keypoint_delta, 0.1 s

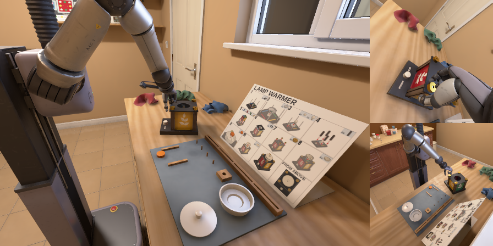R -69 307 741, 0 100 0, 30 0 95, 23, tips 13 15 105, 13 64 106, 5 37 62, -8 34 55. Base. Camera 458, 1 47 88, 100 -2 0

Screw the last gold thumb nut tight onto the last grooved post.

R529501497500501504497501495t499500500i500500500m500500500r500500500 B500500500
